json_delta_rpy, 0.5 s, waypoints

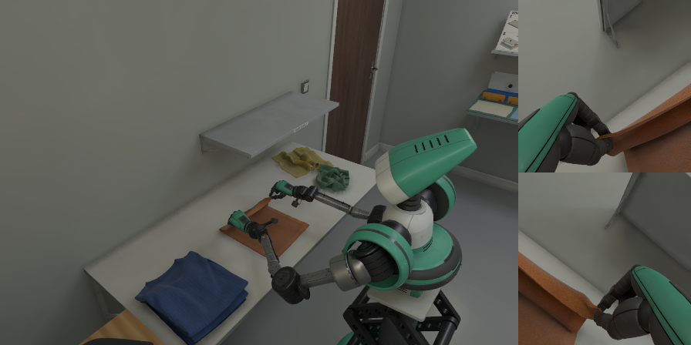R 733 -171 83, 65 8 -76, 75 10 65, 0, tips 16 40 124, 17 53 126, 6 45 63, -10 43 56, -22 42 51. L 731 107 87, 65 -9 -75, -74 9 -66, 0, tips 13 -42 124, 17 -52 126, 6 -45 63, -10 -43 56, -22 -42 51. Base. Camera -211 1018 1170, 55 -64 -53, -76 -64 -2

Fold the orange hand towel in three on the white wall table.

{"right": {"position": {"x": -34.9, "y": -0.4, "z": -38.3}, "rotation": {"roll": -0.4, "pitch": 2.2, "yaw": -0.9}, "thumb": {"thumb_x": 2.7, "thumb_y": 24.9, "thumb_z": -11.2}, "index": {"index_x": 5.2, "index_y": -28.6, "index_z": -14.5}, "middle": {"middle_x": 0.0, "middle_y": -1.0, "middle_z": 1.2}, "ring": {"ring_x": -0.4, "ring_y": -0.4, "ring_z": 0.0}, "little": {"little_x": 0.5, "little_y": -0.2, "little_z": 0.3}}, "left": {"position": {"x": -35.0, "y": 2.6, "z": -38.5}, "rotation": {"roll": 0.6, "pitch": 2.2, "yaw": 1.2}, "grip": 0.01, "thumb": {"thumb_x": 5.6, "thumb_y": -25.3, "thumb_z": -11.5}, "index": {"index_x": 5.6, "index_y": 26.9, "index_z": -13.4}, "middle": {"middle_x": 0.0, "middle_y": 0.2, "middle_z": 0.2}, "ring": {"ring_x": -0.1, "ring_y": 0.4, "ring_z": 0.1}, "little": {"little_x": 0.5, "little_y": 0.2, "little_z": 0.1}}, "base": {"forward": -0.2, "left": 0.1, "turn_left": 0.0}}
